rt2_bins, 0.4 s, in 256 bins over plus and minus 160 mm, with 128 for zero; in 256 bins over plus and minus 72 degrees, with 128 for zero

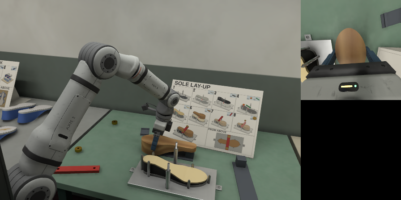R 466 -354 49, 5 20 -98, 97 -24 0, 87. Base. Camera -472 -333 631, 93 1 -38, 2 -100 2

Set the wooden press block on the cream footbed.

0 128 115 142 125 130 114 76 128 128 128
